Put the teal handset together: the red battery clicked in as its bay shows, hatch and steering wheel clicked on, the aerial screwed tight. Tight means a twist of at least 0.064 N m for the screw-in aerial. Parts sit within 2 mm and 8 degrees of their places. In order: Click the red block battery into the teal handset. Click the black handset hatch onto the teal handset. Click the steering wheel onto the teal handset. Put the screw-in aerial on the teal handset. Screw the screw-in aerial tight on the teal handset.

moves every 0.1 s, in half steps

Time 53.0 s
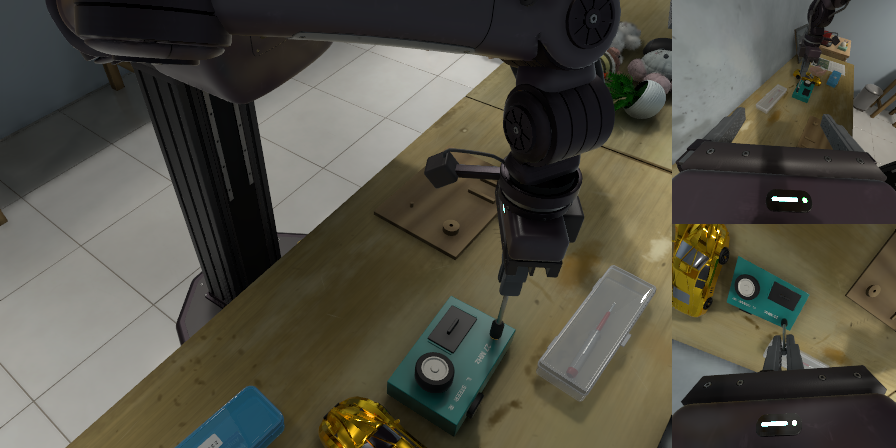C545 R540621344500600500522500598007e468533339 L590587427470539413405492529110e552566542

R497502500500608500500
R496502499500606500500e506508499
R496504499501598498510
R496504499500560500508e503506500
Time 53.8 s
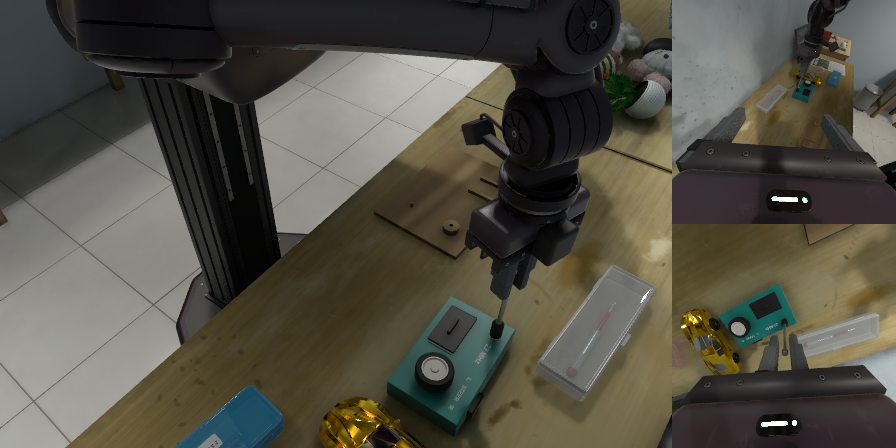C545 R540622344500600500585500553015e467535338 L590587427470539413405493529110e553566542

hold
hold
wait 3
R497496500500452500500
R498496499500402500500e507480513
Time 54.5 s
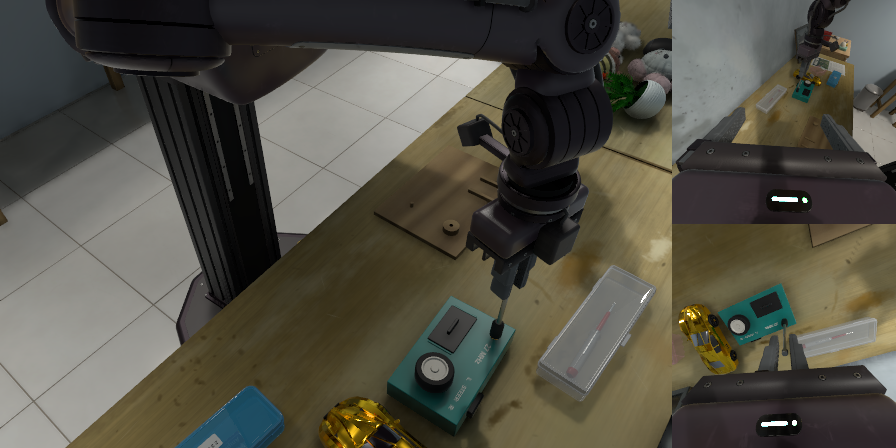C545 R540622344500600500576500565015e467534338 L590587427470539413405492529110e552566542

R498496499500388500500
R497498500500388500500
R497500500500388500500e505476517
R497500500500388500500e504484514
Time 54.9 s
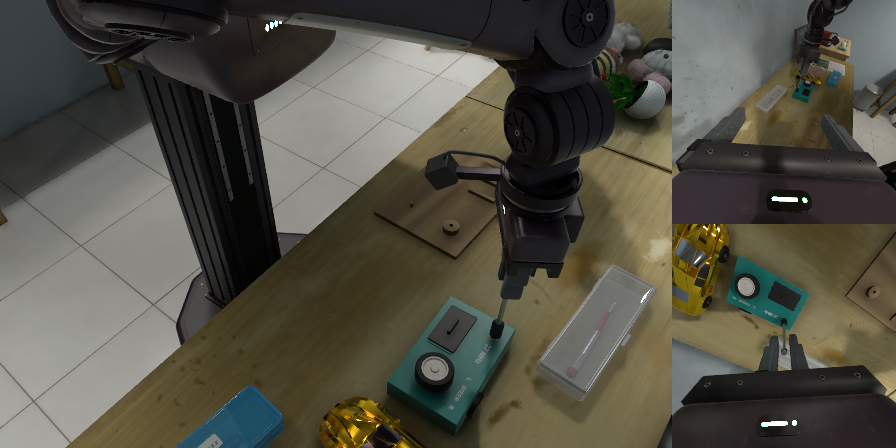C545 R540622344500600500499500600015e468529341 L590587427470539413405492529110e552566542

R497498500500388500500
R497498500500388500500e504502501
R496498499500386500500
R496500499500388500500e504502501
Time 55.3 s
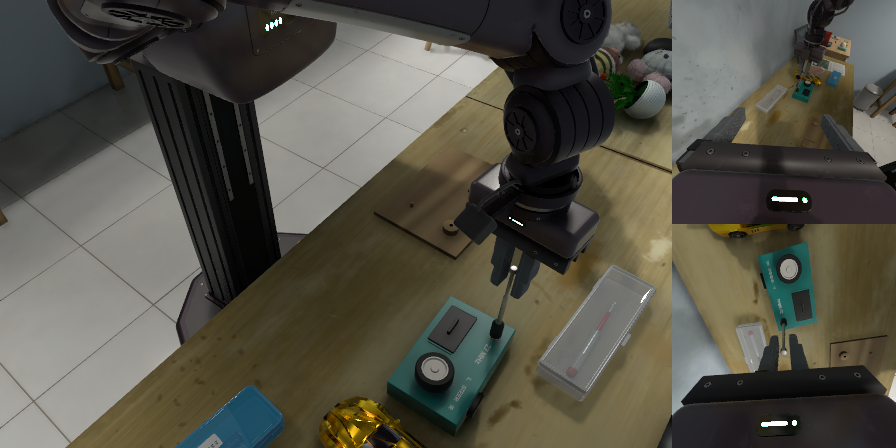C545 R540622344500600500423500564015e468527342 L590587427470539413405493529110e552566542

R497498500501388498500e504504501
R497500500500388500500e504504501
R496498499500388500500e506506499
R497498500500386500500
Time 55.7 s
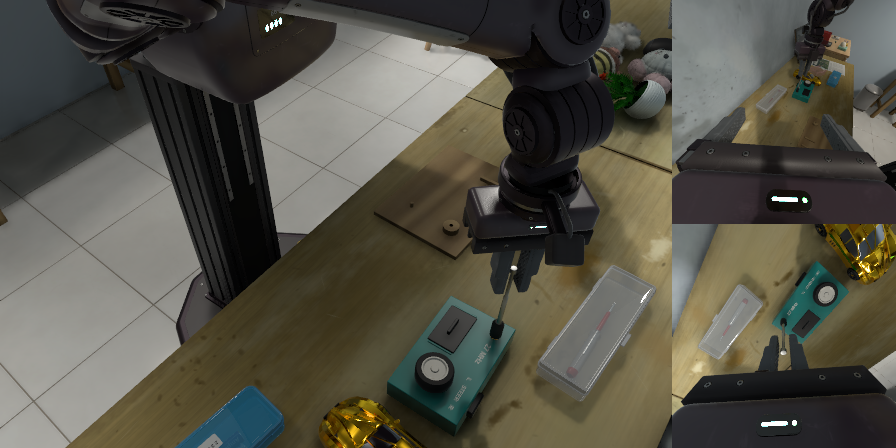C545 R540622344500600500401500483015e468528342 L590587427470539413405493529110e552566542

R498500499500386500500e505500504
R497500500500388500500e504508498
R497500500501388498500
R496498499501388498500e504502501
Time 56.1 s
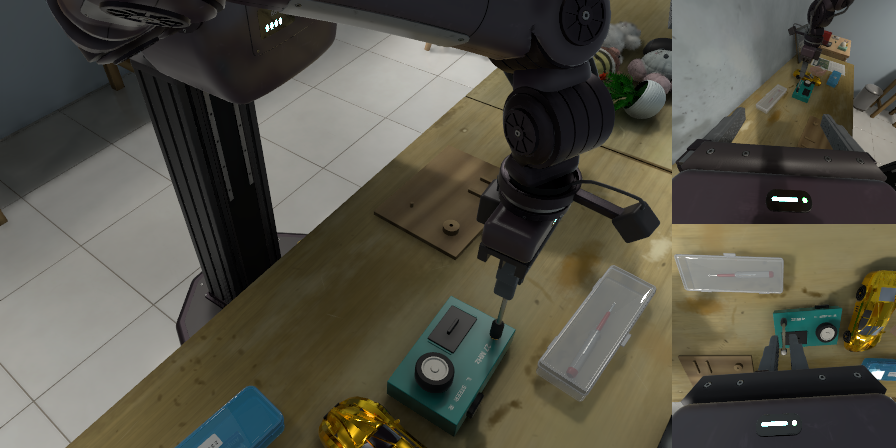C545 R540622344500600500449500414015e468527342 L590587427470539413405492529110e552566542

R497498500500388500500e506508499
R497500500500388500500e506504502
R497498500500386500500e506502502
R497498500500386500500
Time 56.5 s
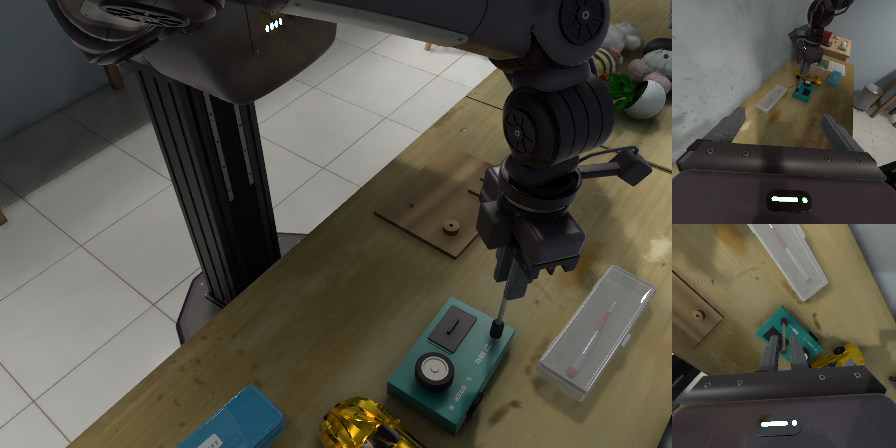C545 R540621344500600500534500406015e468527342 L590587427470539413405493529110e552566542

R496500499500388500500e504502501
R497498500500388500500e504510495
R498500499500388500500
R498500499500388500500
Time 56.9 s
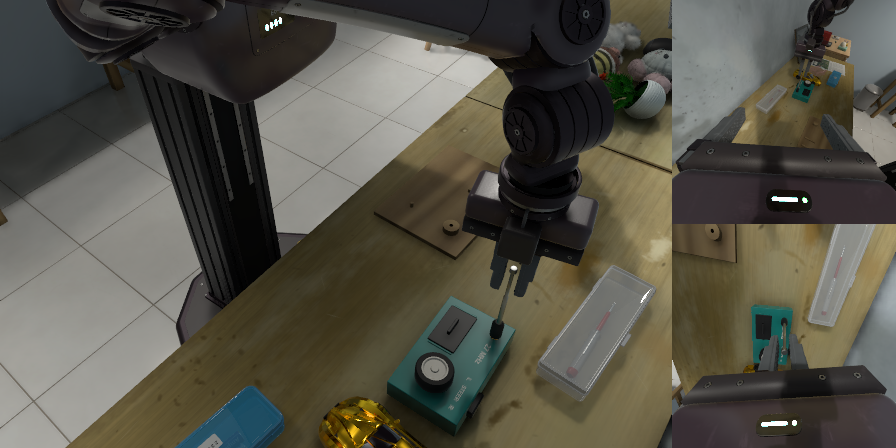C545 R540622344500600500593500464015e468527342 L590587427470539413405493529110e552566542

R497498500500388500500
R497498500500396500485
R496498499500436500500
R497498500501478498500
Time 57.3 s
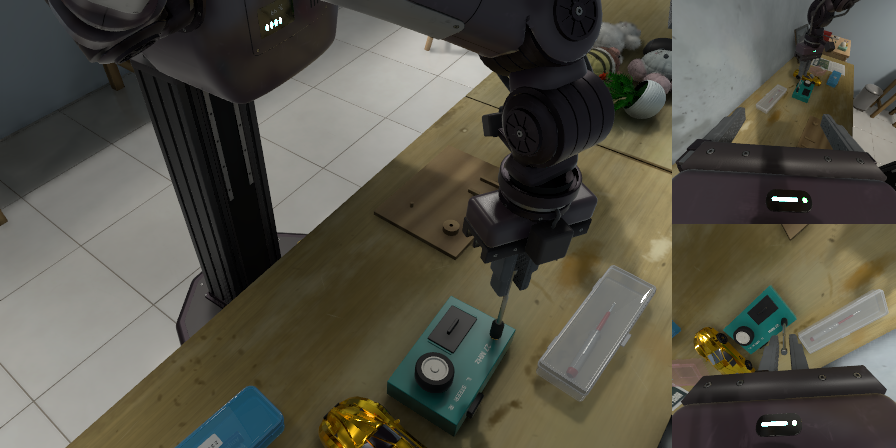C545 R540621344500600499594500534012e468522346 L590587427470539413405492529110e552566542

hold
hold
hold
R496500499500508500500
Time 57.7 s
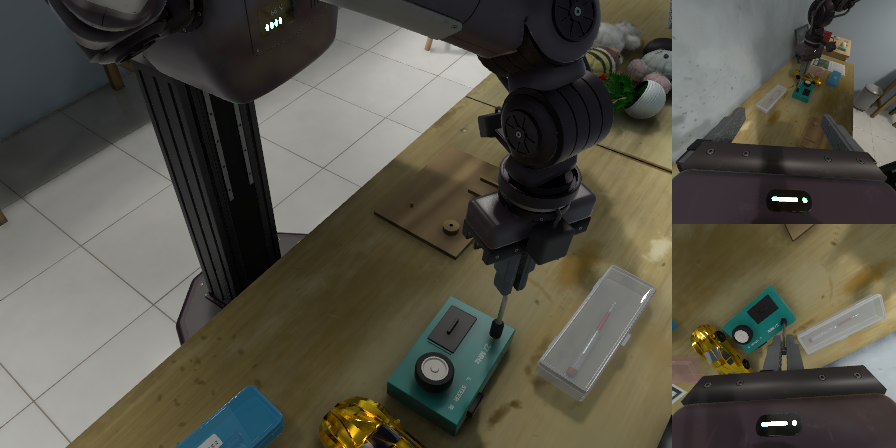C545 R540622344500600500594500534007e468522345 L590587427470539413405492529110e552566542

R496500499500548500500
R496502499500592500500
R496502499500610500500
R496502499500612500500
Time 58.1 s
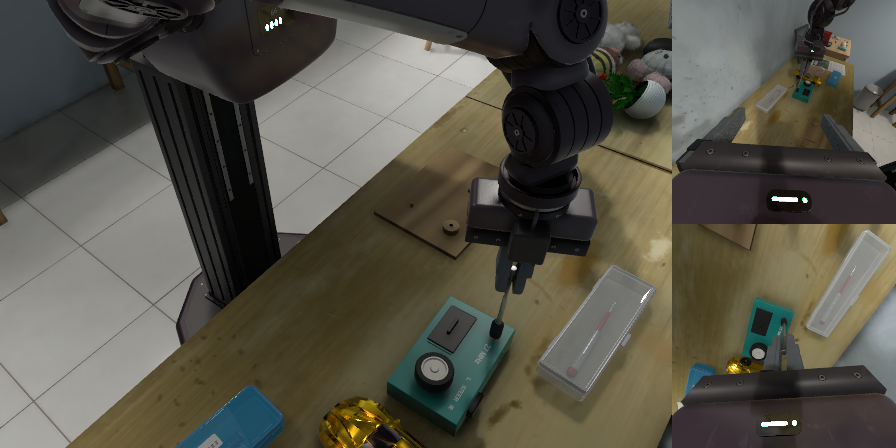C545 R540622344500600500595500468007e468526342 L590587427470539413405493529110e552566542

R497502500500612500500
R497502500501612498500
R497502500501612498500
R497502500500614500500e506524492
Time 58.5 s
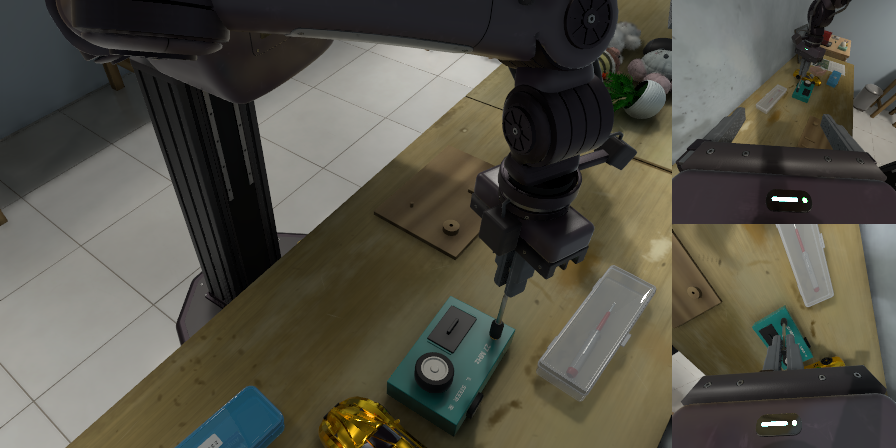C545 R540622344500600500537500407007e468532339 L590587427470539413405493529110e552566542

R496502499500614500500e506508499
R496502499500612500500e505500504
R496502499500612500500e506502502
R496502499500612500500e504504501
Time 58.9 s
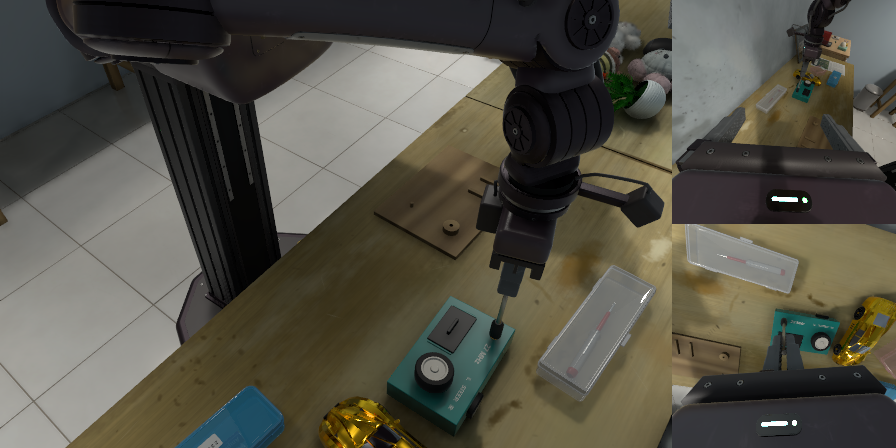C545 R540622344500600500453500412007e467533338 L590587427470539413405493529110e552566542

R496502499500612500500e506504502
R497502500500614500500e506498505
R497502500500612500500
R496502499500612500500e504502501
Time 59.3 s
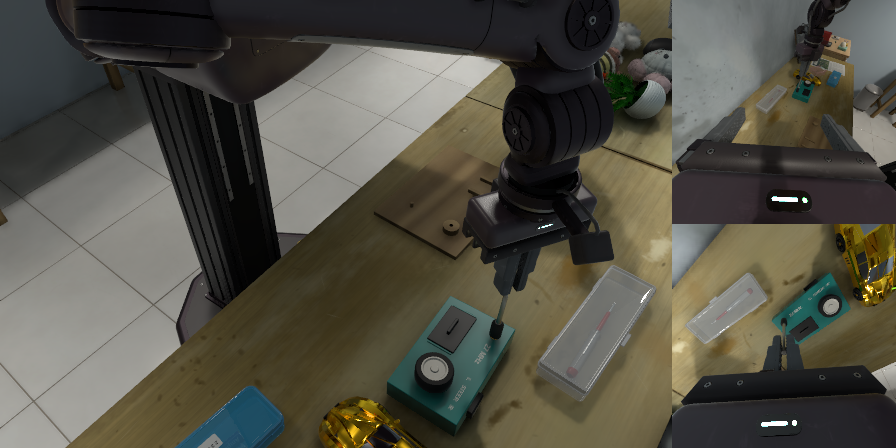C545 R540622344500600500402500479007e467534338 L590587427470539413405493529110e553566542

R496502499500612500500
R496502499500612500500e507502503
R497502500500612500500e507502503
R497504500500612500500e509500505
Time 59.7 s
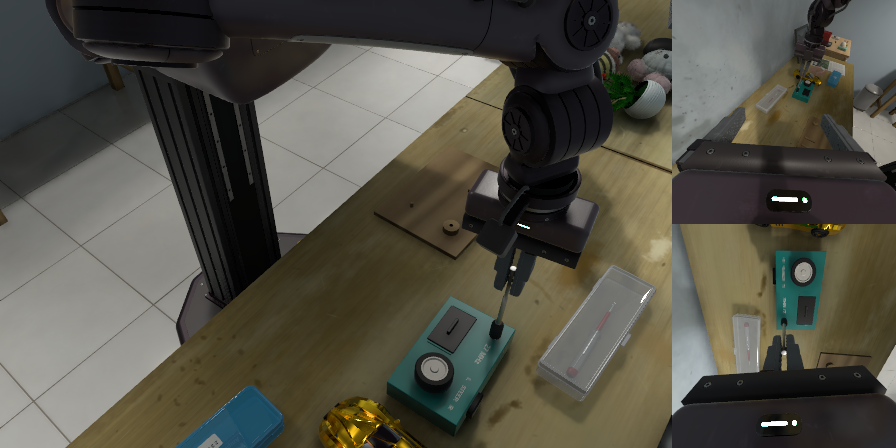C545 R540622344500600500421500561007e467534338 L590587427470539413405493529110e553566542

R496504499500614500500e506502502
R497504500500612500500e507502503
R497504500500612500500e507506501
R497504500500612500500e506504502
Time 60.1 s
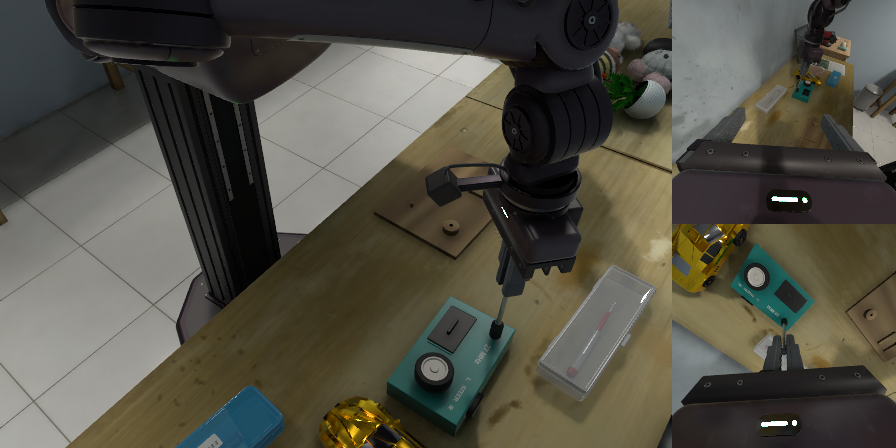C545 R540622344500600500496500600007e468533338 L590587427470539413405493529110e553566542

R496504499500612500500e505500504
R497504500500612500500e506502502
R497504500500612500500
R497504500500604500510e505520494
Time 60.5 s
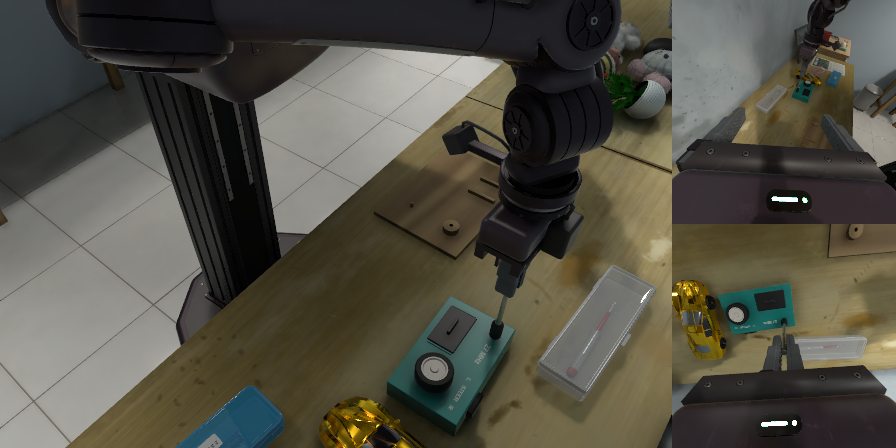C545 R540622344500600499573501569007e468534338 L590587427470539413405493529110e553566542

R497504500501566498508
hold
hold
hold
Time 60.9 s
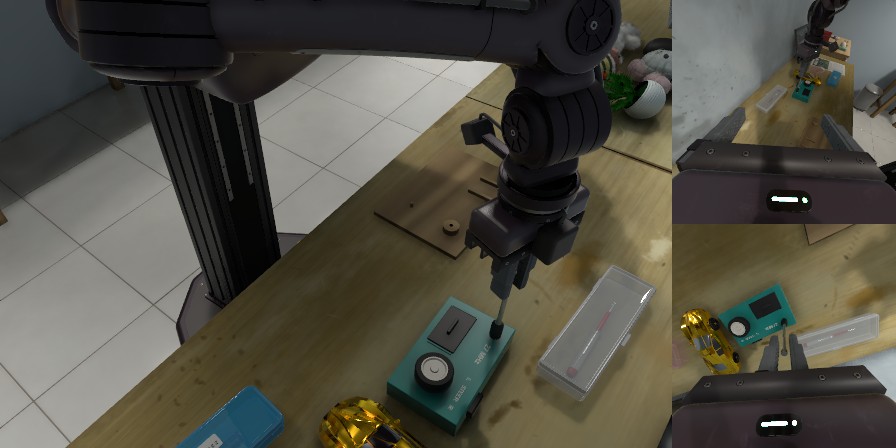C545 R540622344500600500585500553015e467536337 L590587427470539413405492529110e553566542

R498500499
R497496500500500500500
R497496500
hold
hold
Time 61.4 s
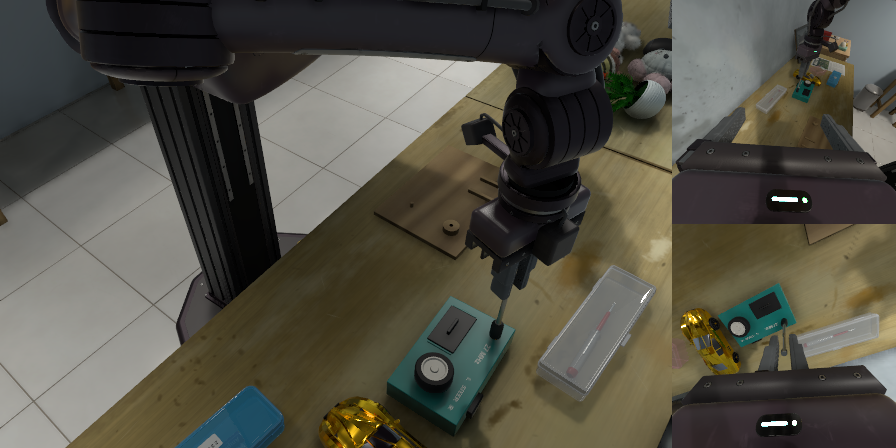C545 R540622344500600500585500553015e468536337 L590587427470539413405493529110e552566542

R496498499500452500500
R496496499500404500500e504482511
R497496500500388500500
R496498502500388500500e506476515
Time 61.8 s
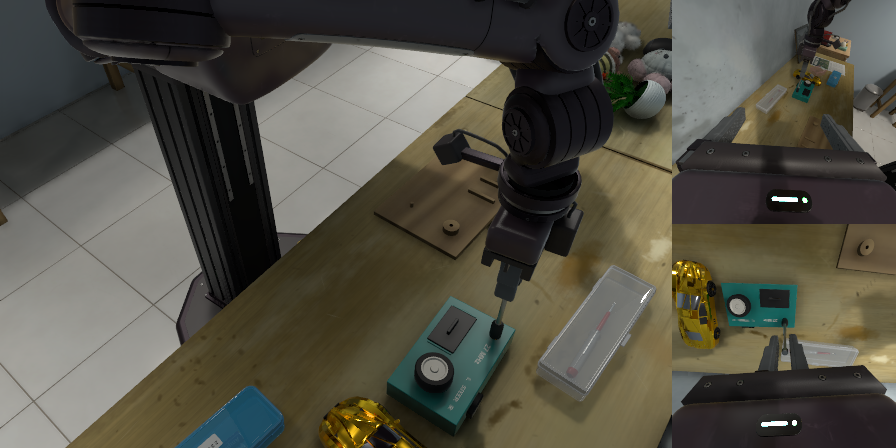C545 R540622344500600500541500591015e468533339 L590587427470539413405492529110e552566542

R496500499500388500500
R496498499500388500500
R497500500500386500500
R497500500500386500500
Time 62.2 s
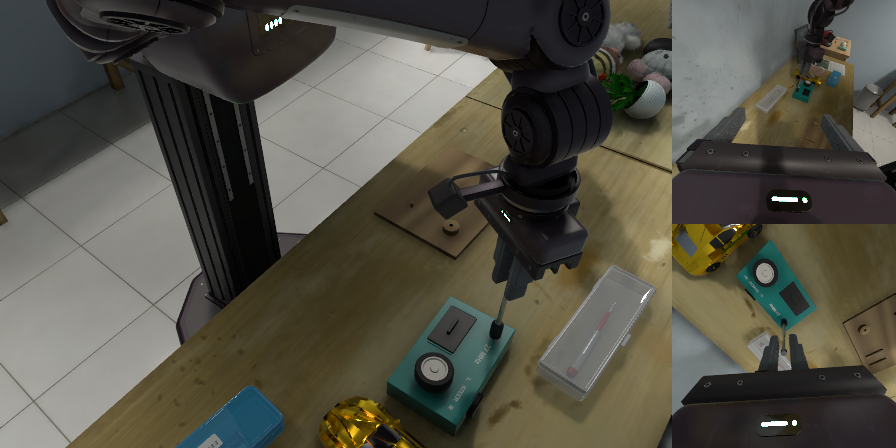C545 R540622344500600500457500590015e468528341 L590587427470539413405493529110e552566542

R497498500500388500500e503502503
R497498500500388500500
R497500497500388500500e504504501
R497498500500388500500e504510495
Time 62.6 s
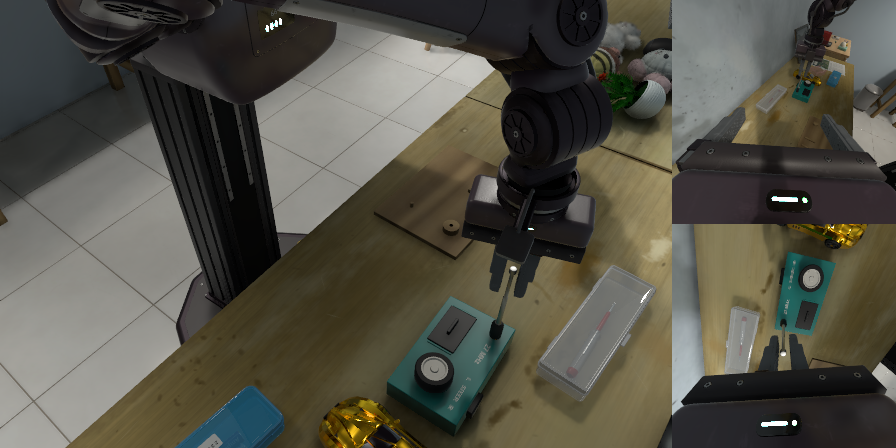C545 R540622344500600500403500526015e468527342 L590587427470539413405492529110e552566542

R497500500500388500500
R498500499500388500500e506502502
R497498500500388500500e504504501
R496498499500388500500e503500503
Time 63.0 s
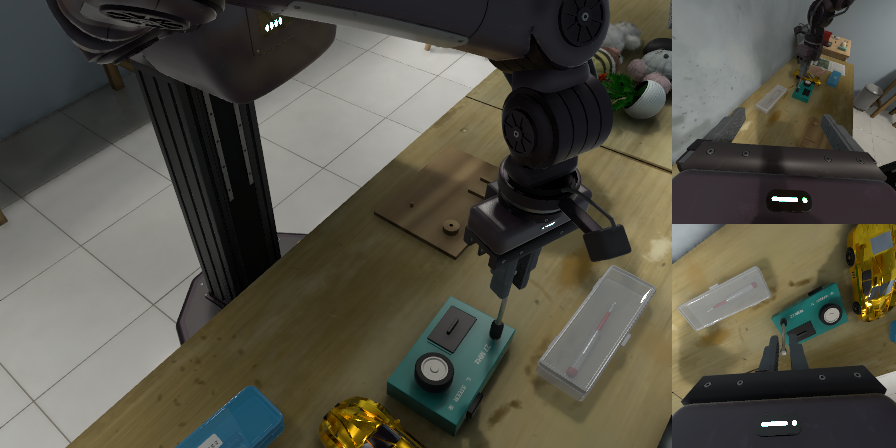C545 R540622344500600500418500443015e468528342 L590587427470539413405492529110e552566542

R496498499500388500500e504502501
R497500500500386500500e506506499
R497500500500386500500e504504501
R497498500500388500500e504502501
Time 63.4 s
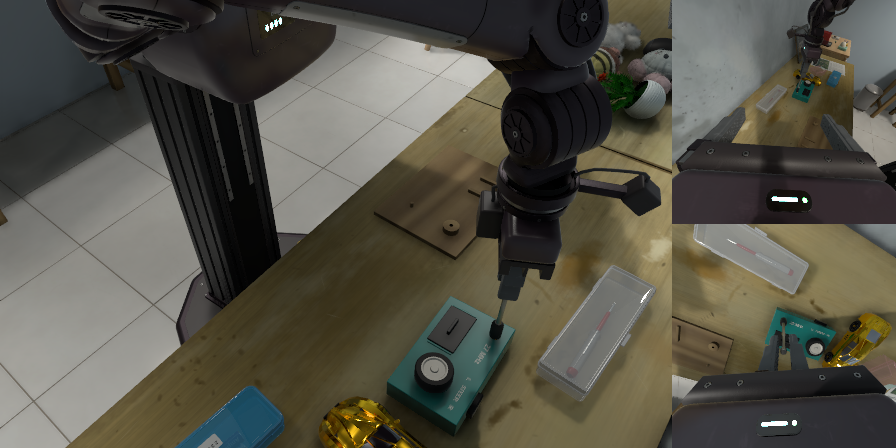C545 R540622344500600500491500400015e468528342 L590587427470539413405492529110e552566542

R497498500500388500500
R498500499500388500500e504502501
R497498500502388501500
R496500499502388501500e504504501
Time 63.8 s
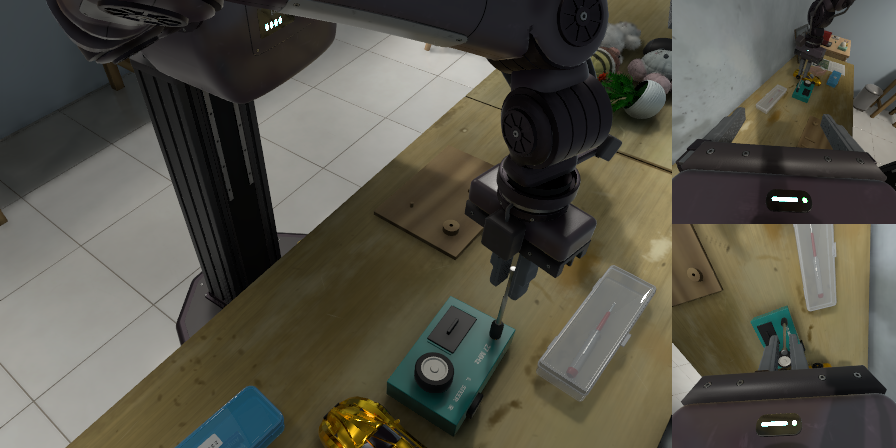C545 R540622344500600500570500428015e468527342 L590587427470539413405493529110e552566542

R497498500501386498500
R497500500501386498500
R497498500500388500500
R497498500500396500485
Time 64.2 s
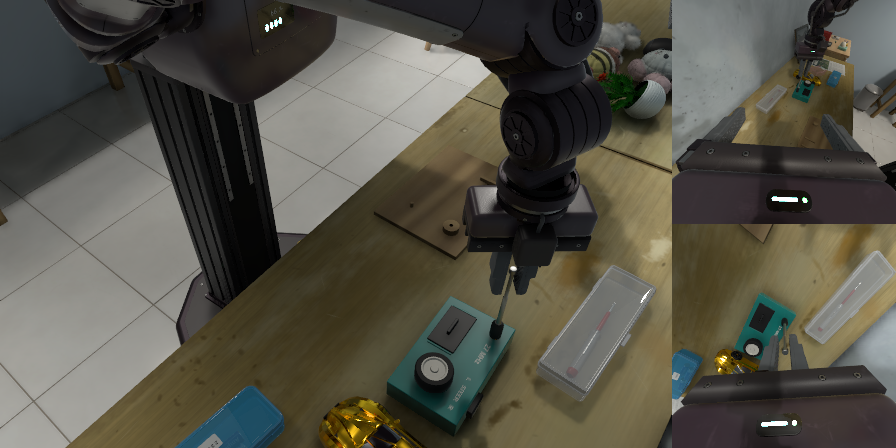C545 R540622344500600500600500507015e468524344 L590587427470539413405493529110e552566542

R498498499500436500500
hold
hold
R496498499500500500500
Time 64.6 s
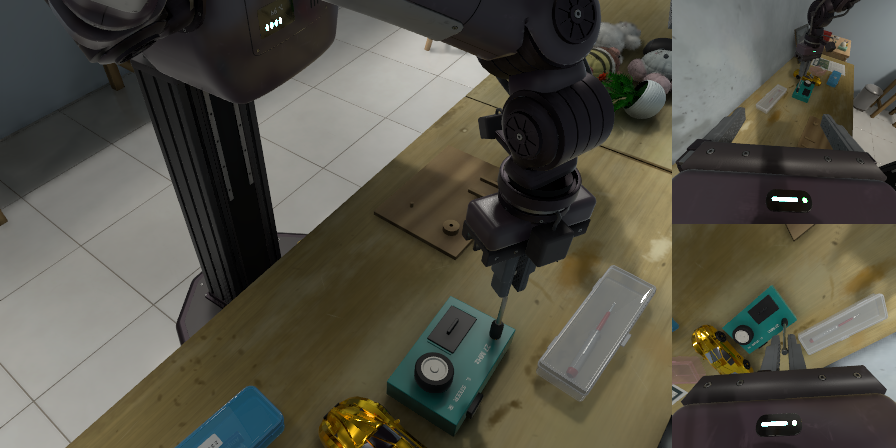C545 R540622344500600500594500535007e468522346 L590587427470539413405492529110e552566542

hold
R497500500500508500500
R497500500498548499500
R497502500498590499500
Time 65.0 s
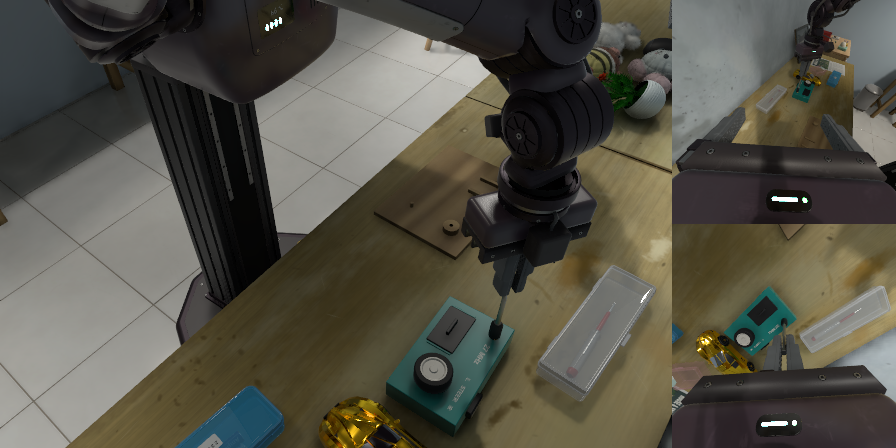C545 R540622344500600500598500520006e468523345 L590587427470539413405493529110e552566542

R497502500500610500500
R497502500501612498500
R497502500501612498500
R497502500500612500500
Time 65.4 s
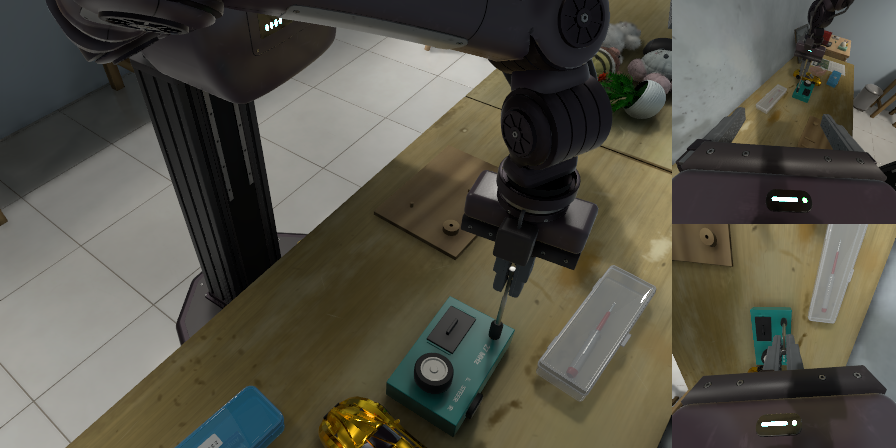C545 R540622344500600500580500439006e468529341 L590587427470539413405493529110e552566542

R497502500500614500500
R497502500500612500500
R497502500501612498500e504510498
R497502500501614498500e502502501
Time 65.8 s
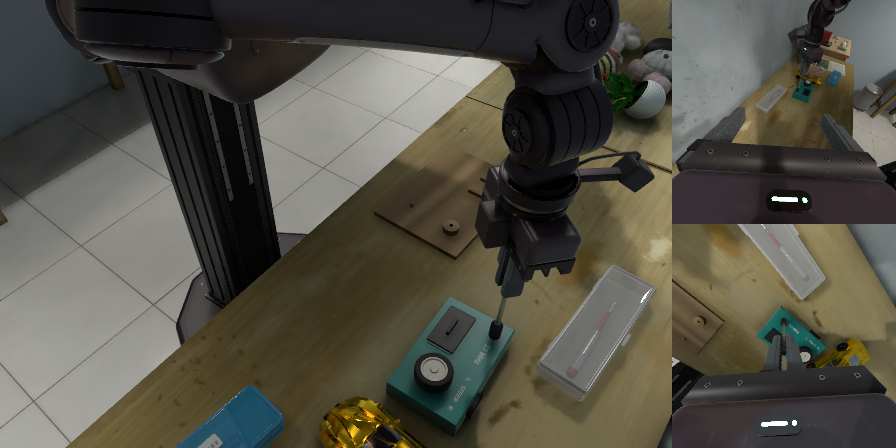C545 R540622344500600500505500400006e467533338 L590587427470539413405493529110e552566542

R497502500500612500500e506502502
R497502500500612500500e506506499
R497502500500614500500e504502501
R496502499500612500500e504504501
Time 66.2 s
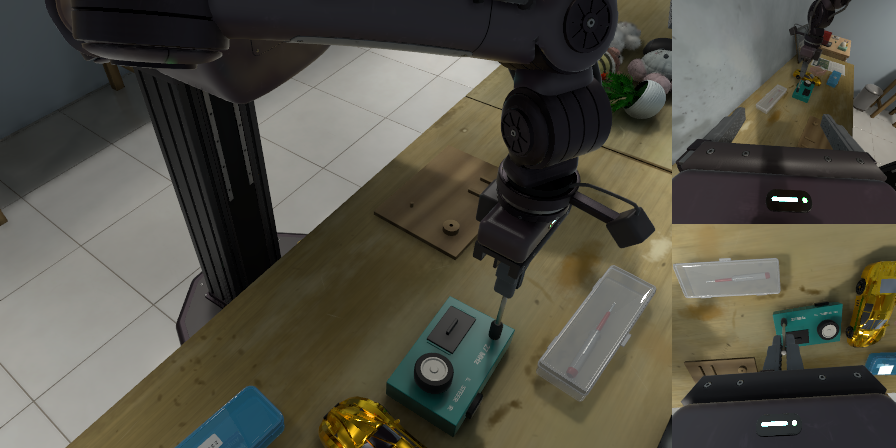C545 R540622344500600500427500432006e467533338 L590587427470539413405493529110e553566542

R497502500500612500500e505500504
R496502499500612500500
R496502499500612500500e506502502
R496502499500612500500
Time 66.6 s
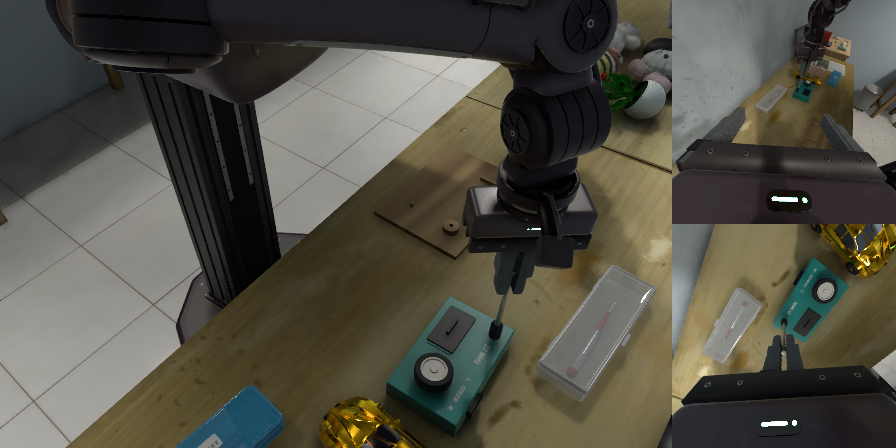C545 R540622344500600500401500511006e467534338 L590587427470539413405492529110e553566542

R496502499500612500500e507500503
R496502499500614500500e508496506
R497502500500614500500e506498505
R496502499500612500500e506504502
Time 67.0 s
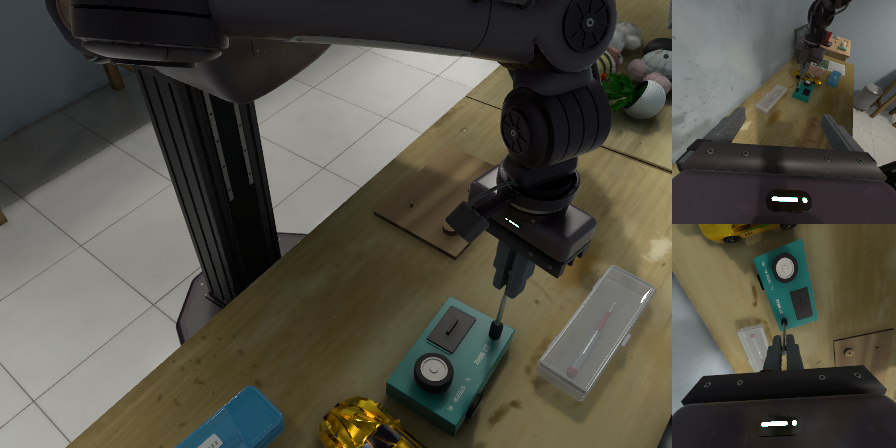C545 R540622344500600500445500584006e467533338 L590587427470539413405492529110e553566542

R496502499500612500500e506504502
R496502499500612500500e506506499
R496502499500612500500e504502501
R497502500500612500500
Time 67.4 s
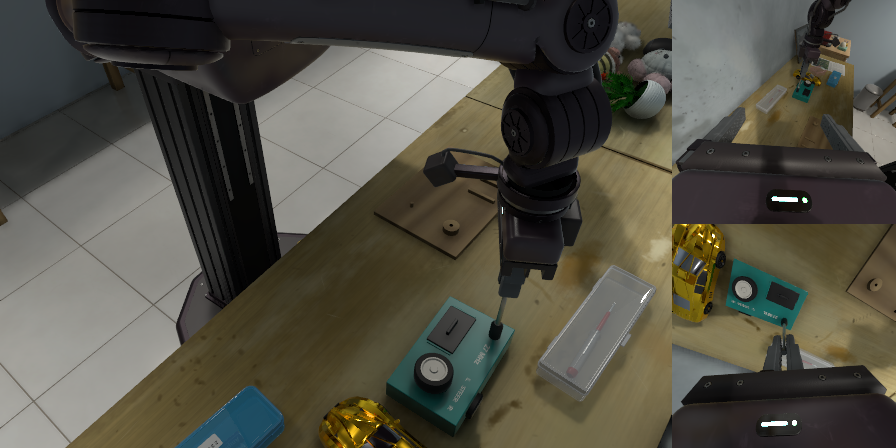C545 R540622344500600500528500596006e467534338 L590587427470539413405493529110e553566542

R497502500500612500500e505520494
R497502500501604498510e503506500
R497502500501566498508
hold
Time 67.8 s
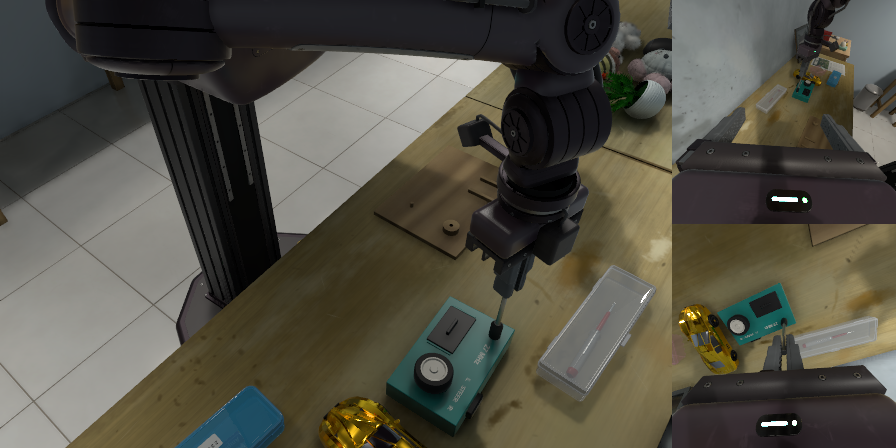C545 R540622344500600500584500555006e467535337 L590587427470539413405492529110e553567542

hold
R497500500
R496500499500500500500
hold
R497498500
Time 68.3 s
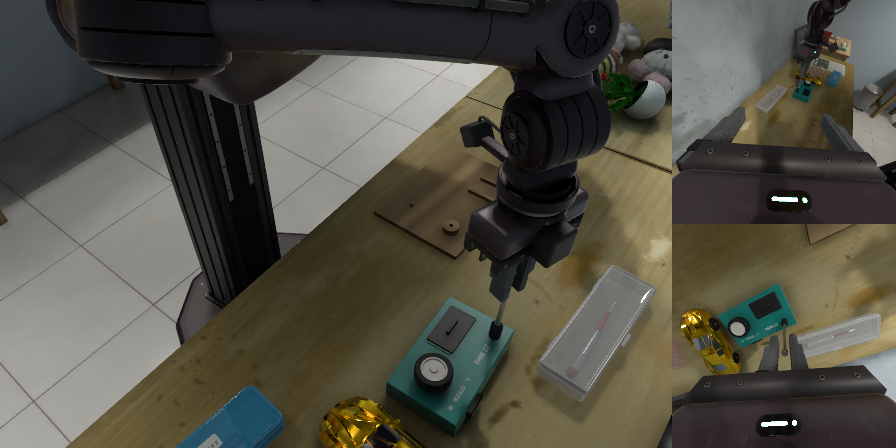C545 R540623344500600500584500553014e467536337 L590587427470539413405493529110e552567542

hold
hold
hold
R497496500500452500500e505484509
R497496500500404500500
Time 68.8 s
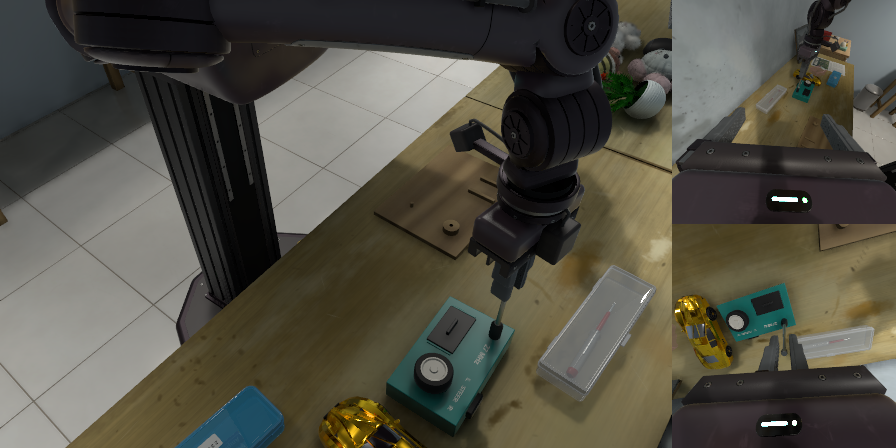C545 R540622344500600500568500573014e467534338 L590587427470539413405492529110e552566542

R497496500500388500500
R496498499500388500500e505476517
R497498500501388498500
R497498500500388500500
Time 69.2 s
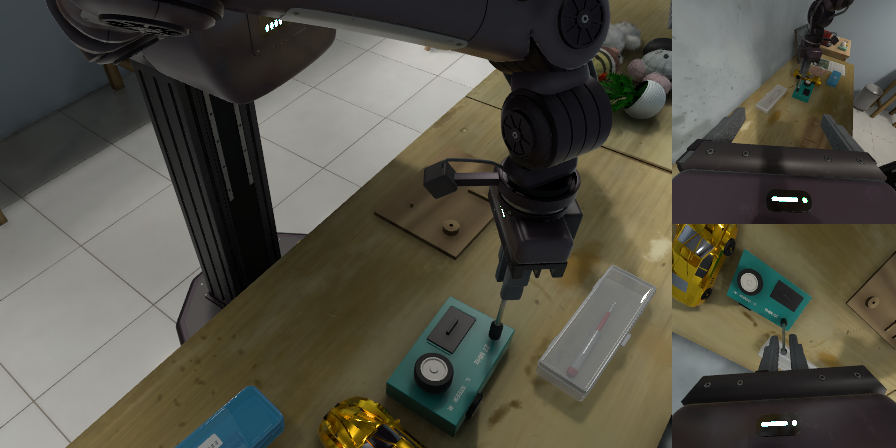C545 R540622344500600500489500599014e467529341 L590587427470539413405492529110e552566542

R496500499500388500500e507494508
R496500499500386500500e504506498
R497500500500388500500e504506498
R498498499500388500500e505500504
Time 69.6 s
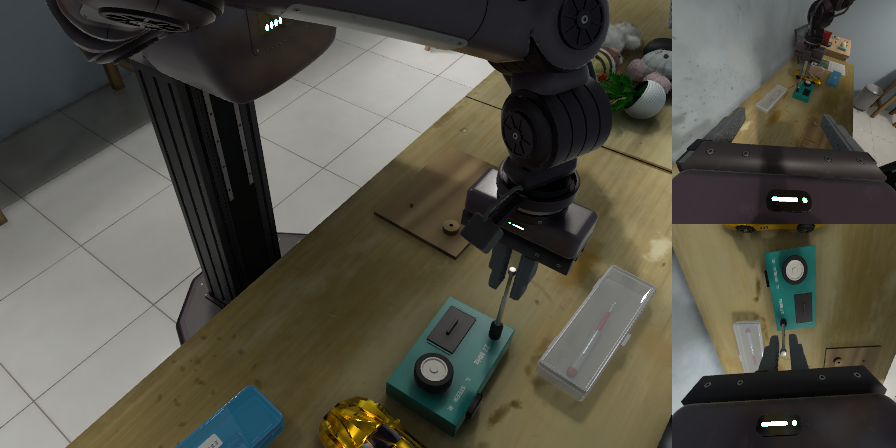C545 R540622344500600500417500556014e468528341 L590587427470539413405493529110e552566542

R497498500500388500500e502502501
R497498500500386500500
R497500500500388500500e504502501
R497498500501388498500e503508497
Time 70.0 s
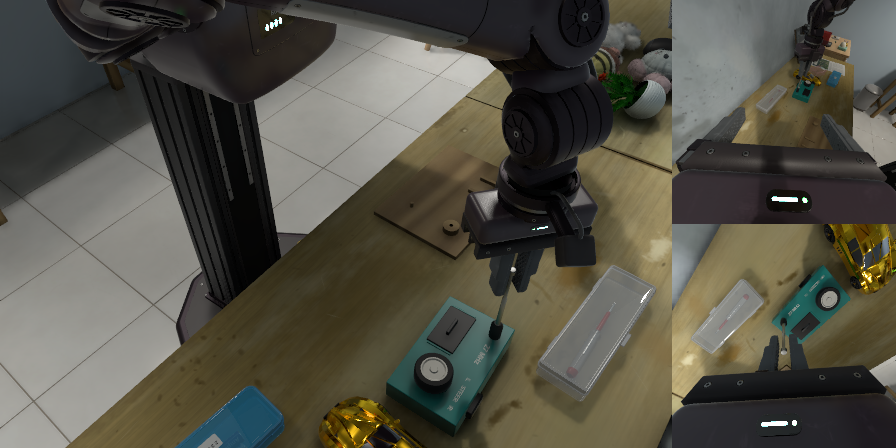C545 R540622344500600500404500472014e468527342 L590587427470539413405493529110e552566542

R496500499501388498500e503504500
R497498497498388499500e504504501
R497498500498386499500
R497500500500388500500e506502502
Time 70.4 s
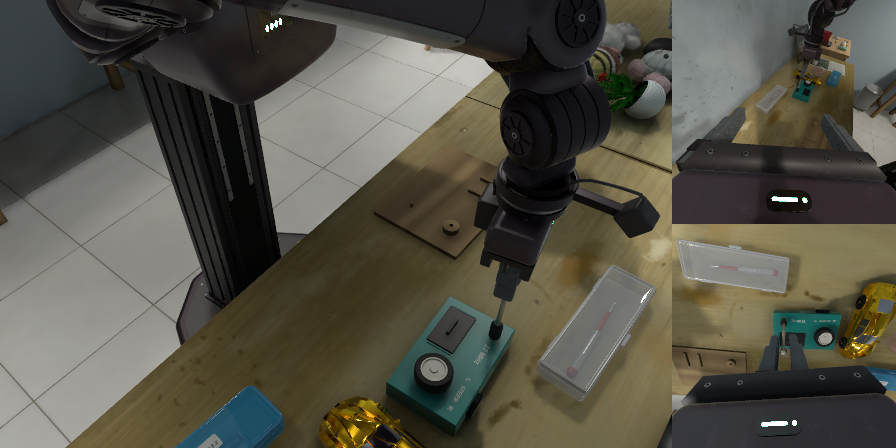C545 R539622344500600500459500409014e467527342 L590587427470539413405492529110e552566542

R497498500500388500500e506506499
R497500500500388500500e506502502
R496500499500388500500e506506499
R497498500500386500500
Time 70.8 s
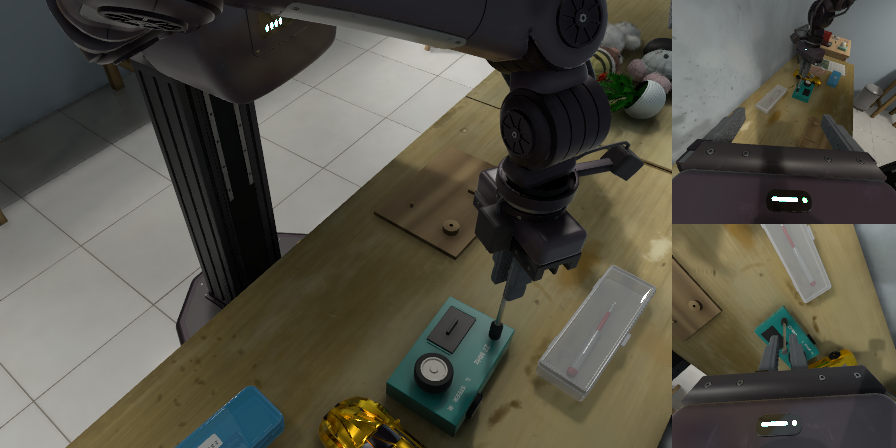C545 R539622344500600500543500410014e468528341 L590587427470539413405493529110e552566542

R498498499500388500500e506502502
R497498500500388500500e506506499
R496500499500388500500e506502502
R497500497500388500500
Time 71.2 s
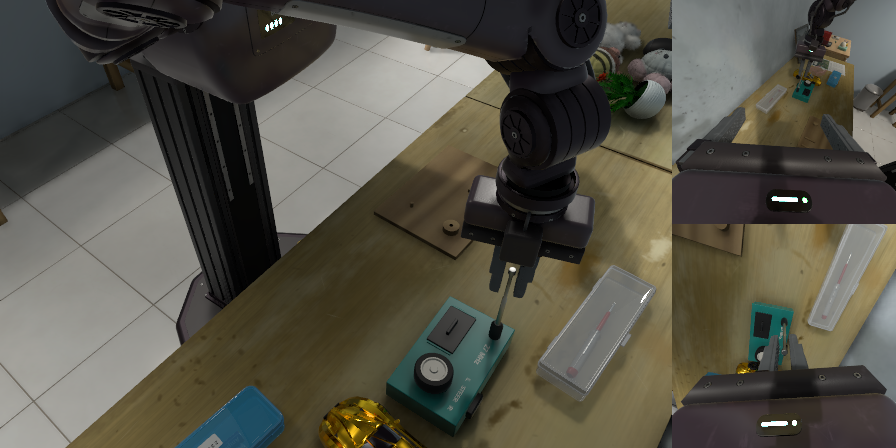C545 R539622344500600500597500475014e467527342 L590587427470539413405492529110e552566542

R497500500500386500500
R497498503500396500486
R497498500500436500500
hold
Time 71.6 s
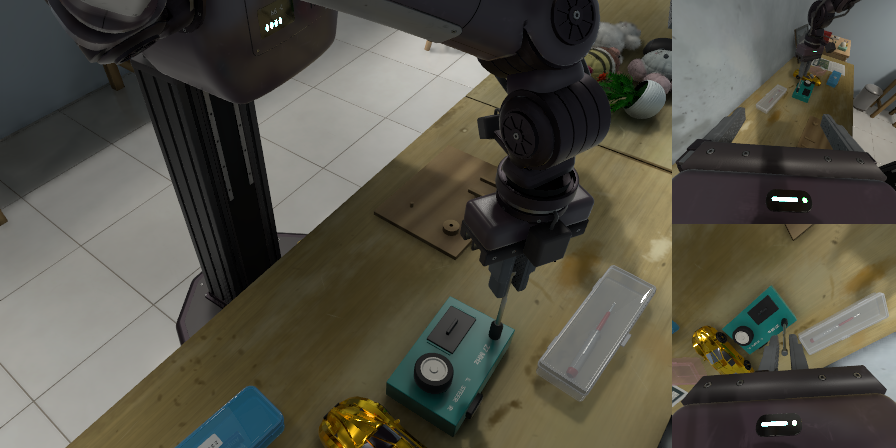C545 R539622344500600500594500535010e468523345 L590587427470539413405493529110e552566542

hold
R497498500500500500500
R497498500
R497498500500508500500
R497500500500548500500
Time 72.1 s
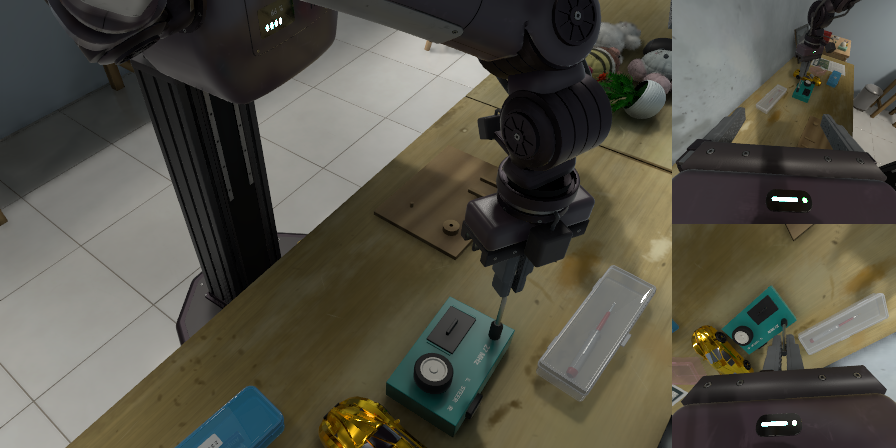C545 R540622344500600500594500533007e468524345 L590587427470539413405493529110e552566542

R497500500500590500500
R496502499501610498500
R496502499501612498500
R496502499500612500500
